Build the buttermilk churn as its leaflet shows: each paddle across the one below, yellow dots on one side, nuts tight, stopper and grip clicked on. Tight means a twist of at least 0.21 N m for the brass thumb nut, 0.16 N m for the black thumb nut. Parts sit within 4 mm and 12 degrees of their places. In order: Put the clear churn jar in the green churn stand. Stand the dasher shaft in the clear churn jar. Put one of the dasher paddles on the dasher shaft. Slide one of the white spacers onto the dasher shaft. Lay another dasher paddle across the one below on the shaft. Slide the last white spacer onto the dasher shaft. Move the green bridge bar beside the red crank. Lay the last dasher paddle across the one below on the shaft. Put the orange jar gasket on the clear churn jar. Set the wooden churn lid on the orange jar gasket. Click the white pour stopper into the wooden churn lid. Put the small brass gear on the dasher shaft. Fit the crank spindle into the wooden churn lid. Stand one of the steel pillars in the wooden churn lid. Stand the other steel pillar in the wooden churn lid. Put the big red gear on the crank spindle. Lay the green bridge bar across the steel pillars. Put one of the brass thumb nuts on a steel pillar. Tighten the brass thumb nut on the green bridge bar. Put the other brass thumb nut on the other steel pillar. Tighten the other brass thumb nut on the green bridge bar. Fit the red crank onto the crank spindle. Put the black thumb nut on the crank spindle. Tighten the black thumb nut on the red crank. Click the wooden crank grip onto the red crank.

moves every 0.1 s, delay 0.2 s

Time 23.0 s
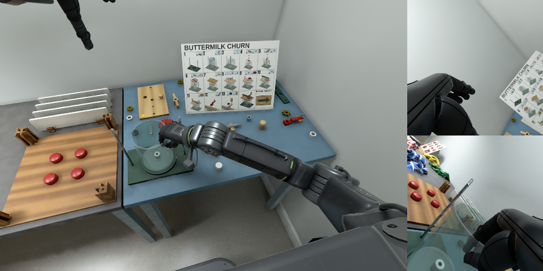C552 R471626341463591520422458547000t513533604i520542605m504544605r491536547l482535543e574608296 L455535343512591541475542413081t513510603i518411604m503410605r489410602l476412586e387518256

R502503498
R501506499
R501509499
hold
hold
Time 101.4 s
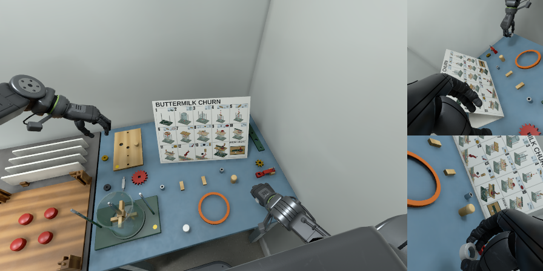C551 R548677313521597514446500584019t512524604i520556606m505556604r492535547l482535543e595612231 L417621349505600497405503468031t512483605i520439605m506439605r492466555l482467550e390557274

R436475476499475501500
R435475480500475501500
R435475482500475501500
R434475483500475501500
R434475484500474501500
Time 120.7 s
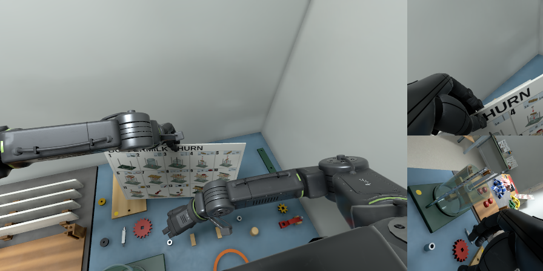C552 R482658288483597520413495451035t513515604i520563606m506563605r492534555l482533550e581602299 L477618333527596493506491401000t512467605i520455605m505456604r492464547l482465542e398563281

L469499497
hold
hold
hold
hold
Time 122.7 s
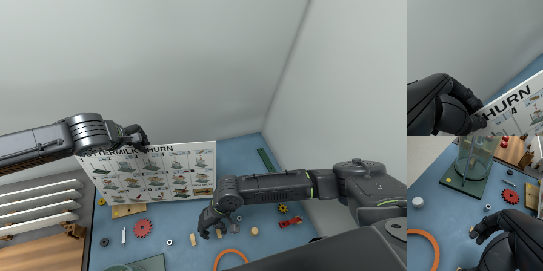C551 R512672286536589473407536496044t513511604i520568606m505568606r492534555l482533550e588601295 L457618332527596493506491401000t512467605i520455605m505456604r492464547l482465542e386561268

R523517526504531484500
R520517529505532485500
R518516531506532486500e498500502
R518516532506532486500
R519515533507531487500
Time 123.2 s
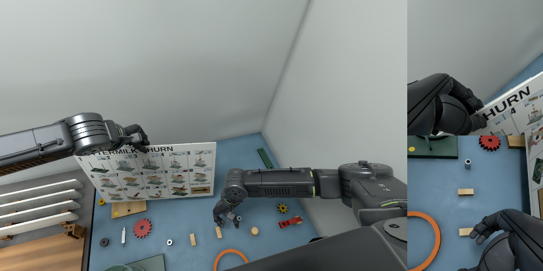C551 R524680296541577452428560535044t513511604i520568606m505568606r492534555l482533550e590601294 L457618332527596493506491401000t512467605i520455605m505456604r492464547l482465542e386561268

R520514533508532487500
R521513533509532488500
R522512532509532488500
R523511532509532489500
R524510533510531490500
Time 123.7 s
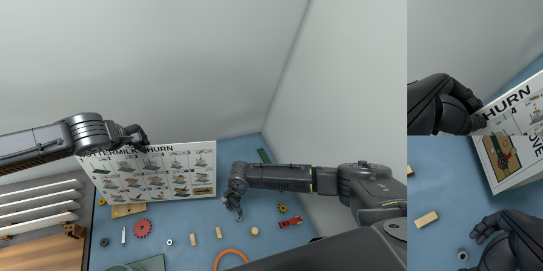C552 R532686310530576442465566567044t513511604i520568606m505568606r492534555l482533550e589601294 L457618332527596493506491401000t512467605i520455605m505456604r492464547l482465542e386561268

R525509533511531490500
R526508533512531490500
R527506532513532490500
R527505532513532491500
R529504532514532491500
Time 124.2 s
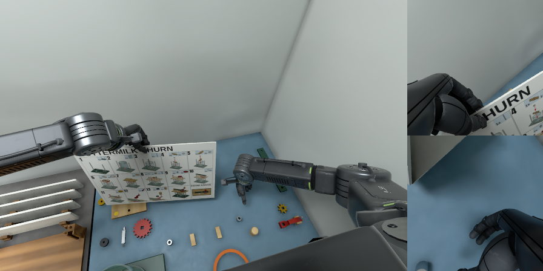C552 R542690324515580442509557582044t513511604i520568606m505568606r492534555l482533550e588603293 L457618332527596493506491401000t512467605i520455605m505456604r492464547l482465542e386561268

R530503531514531492500
R532501531516530492500e497499503
R532500531516530492500
R533498530517530492500
R534497529517530493500
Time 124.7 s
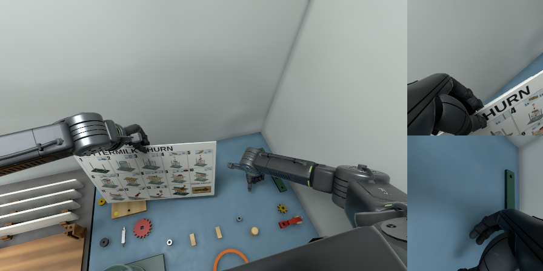C552 R552692336502588453549540578044t513511604i520568606m505568606r492534555l482533550e587603293 L457618332527596493506491401000t512467605i520455605m505456604r492464547l482465542e386561268

R535495528518530493500
R536493527519529493500
R537492527520529493500
R536492525519527494500
R530497521516523495500
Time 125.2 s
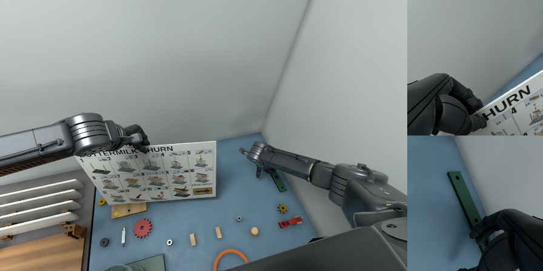C552 R568691351496598480584514552044t513511604i520568606m505568606r492534555l482533550e586603294 L457618332527596493506491401000t512467605i520455605m505456604r492464547l482465542e386561268

R522501516513518496500
R513503509
R505502503504505498500
R502500500
hold
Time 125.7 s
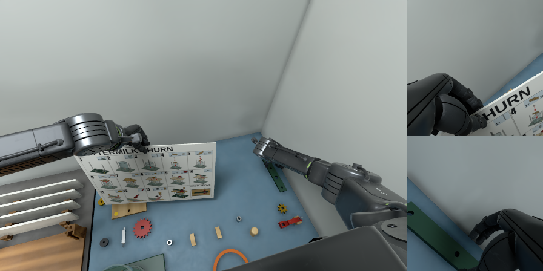C552 R579691359499600499596501528044t513511604i520568606m505568606r492534555l482533550e583605295 L457618332527596493506491401000t512467605i520455605m505456604r492464547l482465542e386561268

hold
hold
hold
hold
R498499499
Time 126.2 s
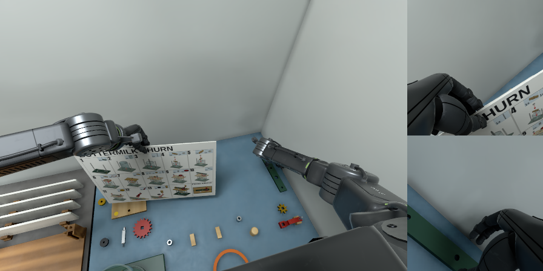C552 R579691360500600500596500527044t513511604i520568606m505568606r492534555l482533550e582605295 L457618332527596493506491401000t512467605i520455605m505456604r492464547l482465542e386561268

Lt503487495m499507496
hold
hold
R500506499
R500514500
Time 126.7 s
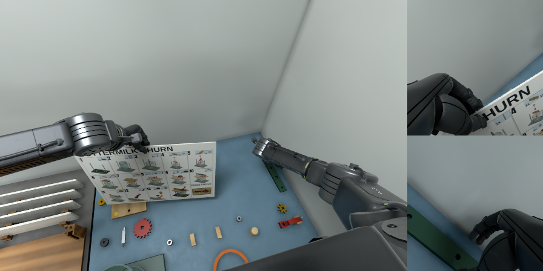C552 R579691360500600500596500527044t513511604i520568606m505568606r492534555l482533550e582605295 L457618332527596493506491401000t513467605i520455605m504456604r492464547l482465542e386561268

R500519500
R500519500
R500517500
R500515499t500503500i500497500m500497500
R501510499t500505500i500495500m500495500
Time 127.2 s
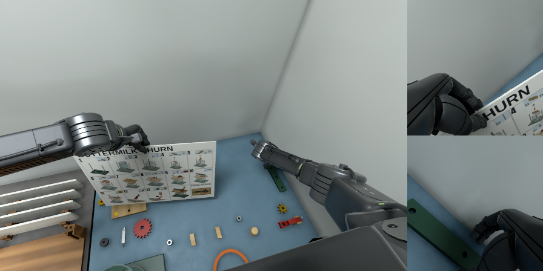C552 R579697360500600500596500527044t513511604i520568606m505568606r492534555l482533550e575608296 L457618332527596493506491401000t513467605i520455605m504456604r492464547l482465542e386561268

Rt500505500i500495500m500495500
R502501499t500505500i500494500m500495500
R502501499t500504500i500494500m500495500
Rt500504500i500494500m500495500 Lt501487496
Rt500504500i500493500m500494500
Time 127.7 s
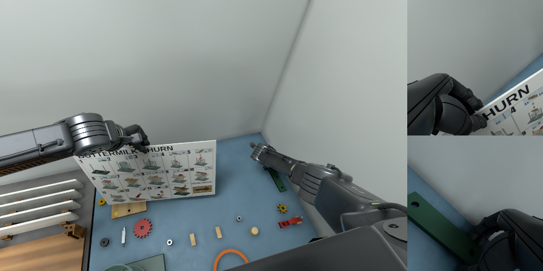C551 R580701361500600500596500527034t513516605i520563606m505563605r492534555l482533550e572608297 L457618332527596493506491401000t513467605i520455605m504456604r492464547l482465542e386561268

Rt500505500i500493500m500499500
Rt500500499i500492500
Rt500506499i499495499m500497499
Rt501511498i499492498m500493498r500500498l500500498
Rt501517496i498490497m500491497
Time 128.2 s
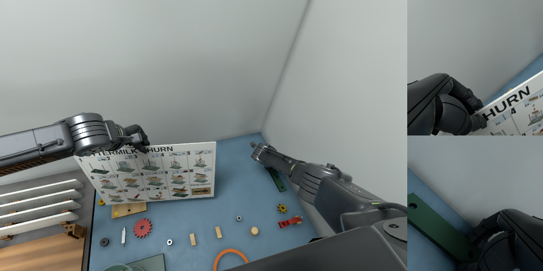C551 R580700361501600501596499527030t513517605i521560607m505560606r492534555l482533550e572608298 L457618332527596493506491401000t512467605i520456605m504456604r492464547l482465542e386561268

R499500498r500500497
R499496498t501516496i499489497l501500498
R499490498m499491497r500500498
R500480499r500500498l500500498e522491499
R500474498
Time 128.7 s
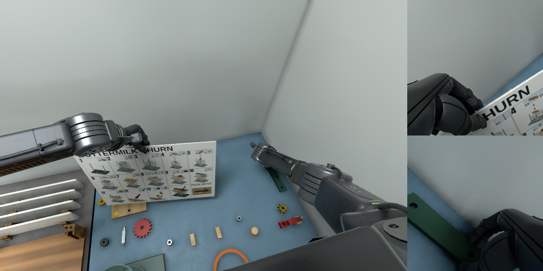C551 R580700361500600500596500527027t513519604i520559606m506559605r492534553l482533548e572608297 L457618332527596493506491401000t512467605i520456605m504456604r492464547l482465542e386561268

R501477498r500500498l500500498
hold
R500494498i499491498r500500498l500501498
hold
hold
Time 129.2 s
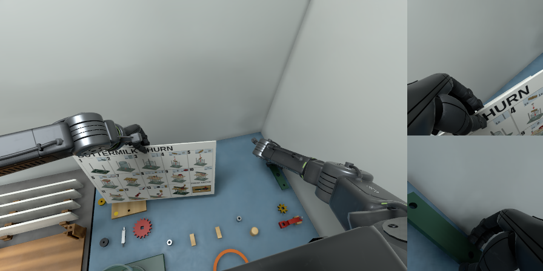C552 R580693360500600500596500527027t513519605i520558606m505559605r492534550l482533545e580605296 L457618332527596493506491401000t512467605i520456605m504456604r492464547l482465542e385561268

Rr500501499l500501499
R500499499e496503499
Re493509493
Re490515488
Rm500492498r499501499e487519485
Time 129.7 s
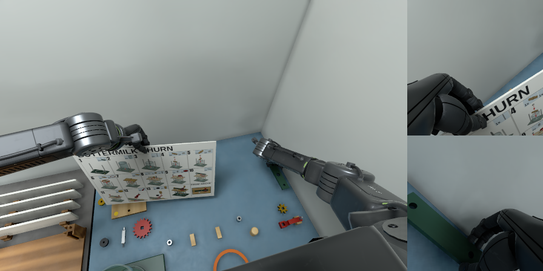C552 R580693360500600500596500527027t513519605i520558606m505559605r492535548l482535543e580606295 L457618332527596493506491401000t512467605i520455605m504456604r492464547l482465542e386561268

Re485519484
Re483519484
Re480518485
Re478517487
Re475515488
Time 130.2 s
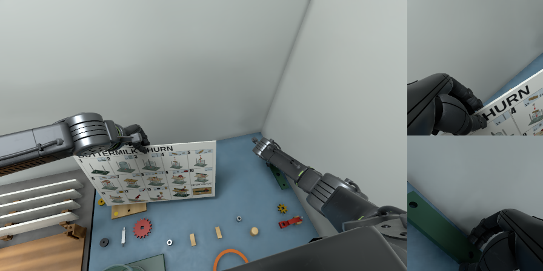C552 R580693361499600500596501527027t513519604i521558606m505559606r491535547l482535543e575613288 L457618332527596493506491401000t512467605i520455605m504456604r492464547l482465542e386561268

Re475513490
hold
hold
hold
hold
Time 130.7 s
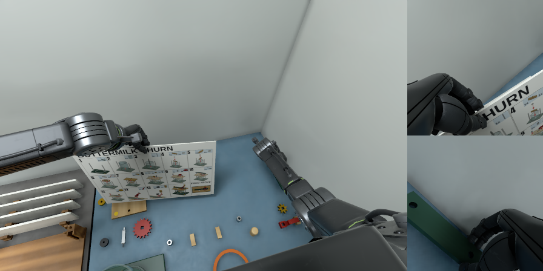C552 R580693360500600500596500527027t513519605i521558606m505559606r491535547l482535543e567618284 L457618332527596493506491401000t512467605i520455605m504456604r492464547l482465542e386561268

R499488481500496500500
R498477463500492499500
R497469447500489500500e529515434
R495469441499488500500e510517427
R496472438499488500500e497515424
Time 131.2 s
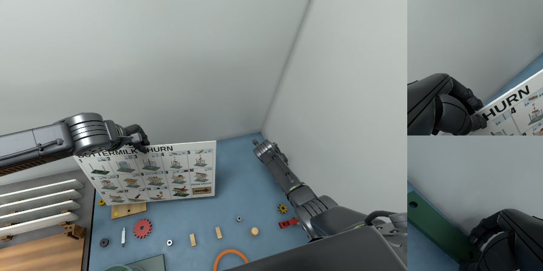C552 R580690356500600500595500531027t513519605i521558606m505559606r491535547l482535543e571620277 L457618331527596493506491401000t512467605i520455605m504456604r492464547l482465542e386561267

R496477436499488500500e490511423
R497483435499488499500e488504423
R497490434499488499500e494495426
R497497433499488499500
R496504432500487500500
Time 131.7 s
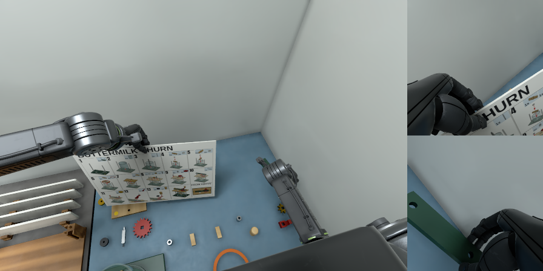C551 R577679331500600500588500547027t513519605i521558606m505559606r491535547l482535543e573625246 L457618332527596493506491401000t512467605i520455605m504456604r492464547l482465542e386561268

R496510433500487500500 Lt501487495i498508497m500506497
R495515434499487500500
R495519436499488500500e511470451
R496522440499489500500e511471459
R497525451500491500500e512477473
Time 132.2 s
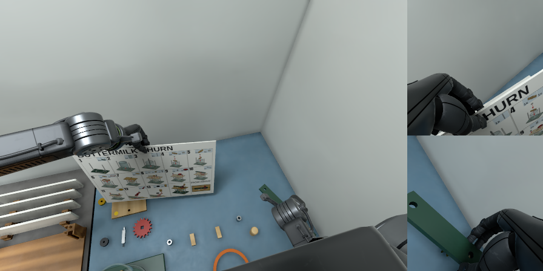C551 R575682302501600499577500564027t513519605i521558606m505559606r491535547l482535543e575615214 L457618332527596493506491401000t512467605i520456606m505456604r492464547l482465542e386561268

R498529464500493500500e512487489
R499531480e507498501
R500530490
R500520497
hold
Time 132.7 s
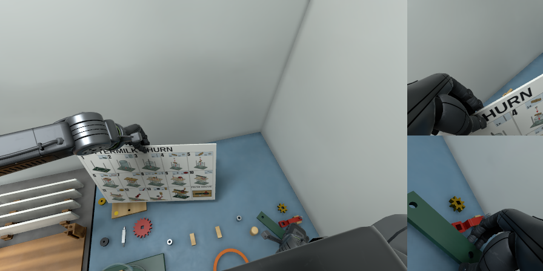C551 R574693285501600499570500572027t513519605i521558606m505559606r491535547l482535543e579610208 L457618332527596493506491401000t512467605i520456605m505456604r492464547l482465542e386561269

R500502499t503516496m500492497r500501500
hold
hold
hold
hold
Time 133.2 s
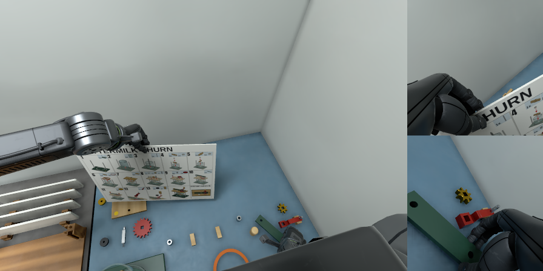C551 R574697285501600499570500572027t514519605i521558606m505558605r491536547l482535543e578611209 L457618332527596493506491401000t512467605i520456605m505456604r492464547l482465542e386561269

hold
R501500500
Rt500516496
hold
hold
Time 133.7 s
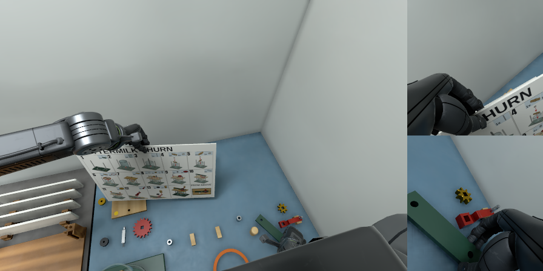C551 R574697285501600499570500572027t514519605i521558606m505558605r491536547l482535543e578611209 L457618332527596493506491401000t512467605i520456605m505456604r492464547l482465542e386561268

R500502499
R500505499
R500507499
R500508499t500512497i499493498m500494498
R500506499t500504499i500498499m500498499
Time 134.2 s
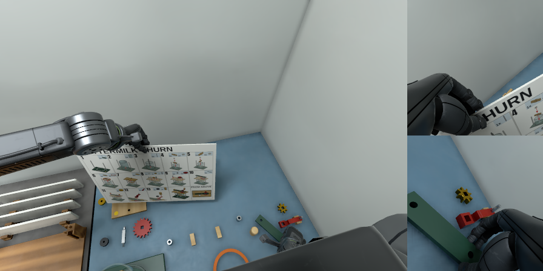C551 R574699285501600499570500572027t513519605i521558606m505558605r491536547l482535543e577611210 L457618332527596493506491401000t512467605i520456605m505456604r492464547l482465542e386561268

Rt500499500i500501500m500501500
Ri500502500m500502500
Rt500499500i500503500m500502500
Rt500498500i500503500m500502500
Rt500494500i500508500m500506500r500499501l500499501 Lt503487495
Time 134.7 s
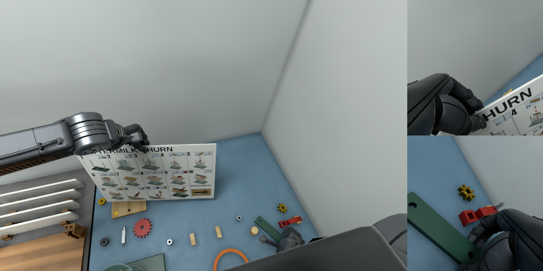C551 R574700285501600499570500572030t513517605i521559605m506560605r491536547l482535543e577612210 L457618332527596493506491401000t512467605i520456605m505456604r492464547l482465542e386561269

Rt500491500i500511500m500507500r500500503l500500502
Rt500491500i499511500m500507500r500498505l500499503
Rt500493500i499508500m500505500r500499503l501498503
Rr500498503l501498504
Rt500499500i500502500m499503500r500499503
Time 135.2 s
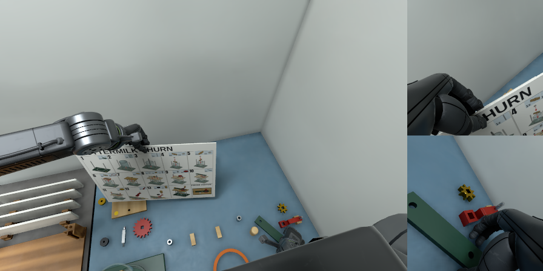C551 R574700285501600499570500572045t513510604i520569605m506566605r491535550l481535545e577612210 L457618332527596493506491401000t512467605i520456605m505456604r492464547l482465542e386561269

Rt500501500m500501500r500500504l500500503
R500492499t500508500i500497500m500497500r500500502 L497489494500506500500
R500478500t500514499i500494500m500493499r500501498l500501499 L492473486500516500500e488480484
R492469507500496501500t501517498i500492500m500492499l501500498 L487457478500525500500e481469474
R478469519500490501500t500498500i500498500m500502500r500500501l500500501 L484449473500531500500
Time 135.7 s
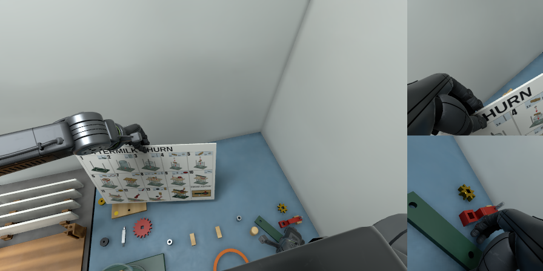C551 R574700285501600499570500572049t513508604i520572605m505569605r492534555l482533549e577612210 L457618332527596492505491401000t512467605i520456605m505456604r492464547l482465542e386561268

R465476532500483501500r500500502 L483446472500533500500
R456482541500479500500m500505501e508515531 L483445473500534500500
R453486545500477500500r500500501 L484446473500534500500
R452488546500477500500 L484447473499534500500
R452488546500477501500 L486450475499531500500
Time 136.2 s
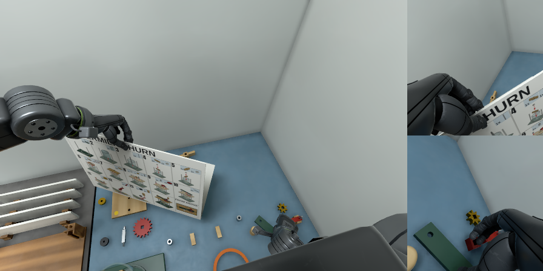C551 R563689296501600499555500584043t513512604i520567605m505568605r492534555l482533550e581614217 L450596321520596482461491408000t513467605i520456605m505456604r492464547l482465542e377548254

R451488545500477501500 L488457478499527500500
R451488545500476501500e498516550 L492469483500519500500
R451489546500476501500e496514553 L496482490499511500500t501487496m500506497
R452489546500476501500e494512555
R452489546500477501500e490509555
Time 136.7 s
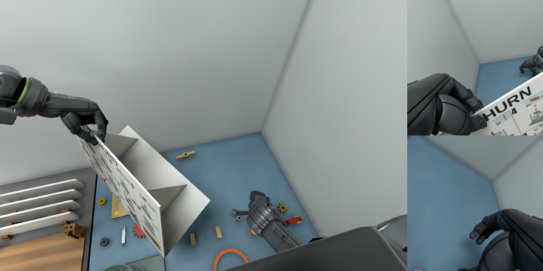C551 R542684315502600499524501597044t513511604i520567605m505568605r492534555l482533550e580622236 L444579312512596477430492429000t513467605i520456605m505456604r492464547l482465542e376545249

R452488546501476502500
R452488546501476502500
R452487546501477502500
R452488545500477501500
R456489541500479501500
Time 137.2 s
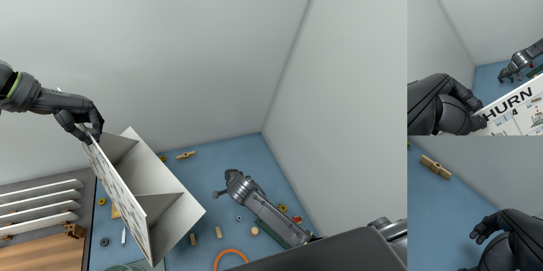C551 R522680335501600500490500600044t513511604i520567605m505568605r492534555l482533550e574624259 L444578311511596475428491431000t512467605i520456605m505456604r492464547l482465542e376545249

R463490535500482501500
R474492525500487501500
R486495514
hold
hold
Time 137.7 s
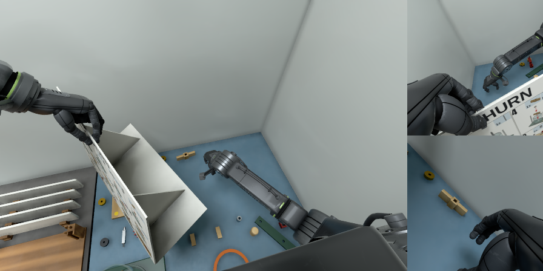C552 R506676350501600500465501594044t513511604i520567605m505568605r492534555l482533550e567622275 L444578311512596475428491431000t512467605i520456605m505456604r492464547l482465542e376545249

hold
hold
hold
hold
L502499499
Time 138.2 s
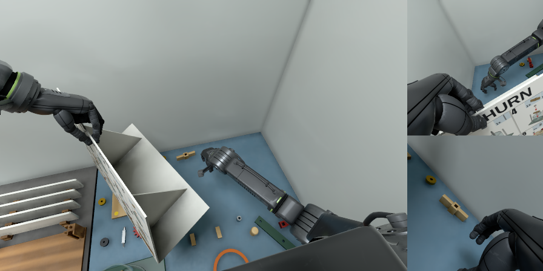C551 R505676351501600500463500593044t513511604i520567605m505568605r492534555l482533550e567622276 L444578311512596475428491431000t512467605i520456605m505456604r492464547l482465542e376545249

L502499500
hold
hold
hold
hold
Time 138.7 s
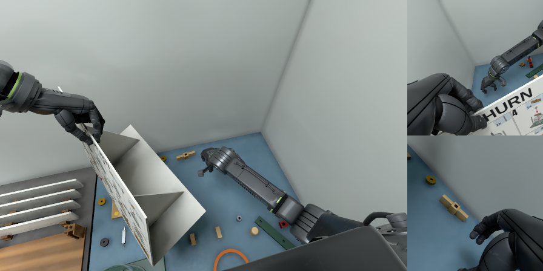C551 R505676351501600500464500593044t513511604i520567605m505568605r492534555l482533550e567622276 L444579311512596475428491431000t512467605i520456605m505456604r492464547l482465542e376545249

R501501499 L501501498
R501507499e500508501 L501507498e500507500
R501517499e500517501 L501516498e500516500
R500526499e500525501 L501525499e500525501
R500532499e499528501 L501531500e500529501
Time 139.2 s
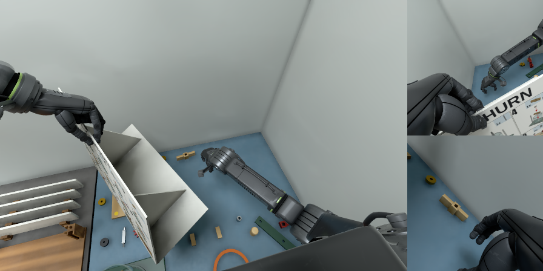C551 R505676351501600500464500593044t513511604i520567605m505568605r492534555l482533550e567623276 L444579311512596475428491431000t512467605i520456605m505456604r492464547l482465542e376546249

R500532499e499528501 L501531500e500530501
R501530499e499528500 L501529499e500529501
R501525499e500527500 L501525498e500528501
R501519499e501526501 L501519498e501525501
R501511499
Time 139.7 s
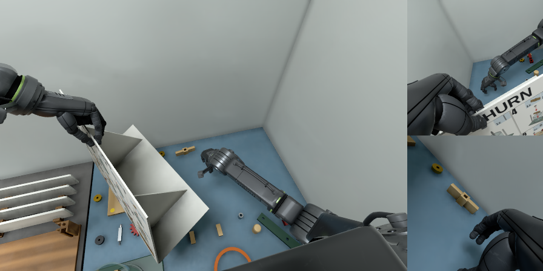C551 R505677351501600500464500593044t513511604i520567605m505568605r492534555l482533550e567623276 L444580311512596475428491431000t512467605i520456605m505456604r492464547l482465542e376546249

hold
hold
hold
hold
R498499501t500501500m500499500
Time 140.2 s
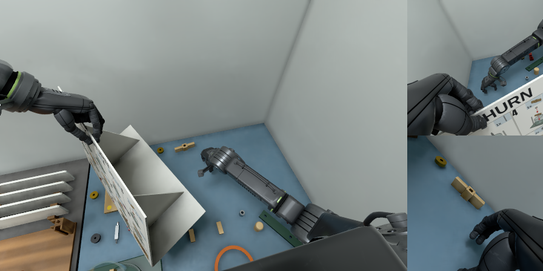C551 R505676351501600500464500593044t513511604i520567605m505568605r492534555l482533550e567622276 L444578311512596475428491431000t512467605i520456605m505456604r492464547l482465542e376544249

R486496514502500501500t500502500
R472493529505500502500t500506500i500497500m500497500r500500499l501500499 Lt503487495
R460490541506500503500t500502500i500498500r500499500l501500500
R456489545507500503500t500502500
R456488545507500503500t500508499i500496500m500496499r500500499l500500499 L501499499
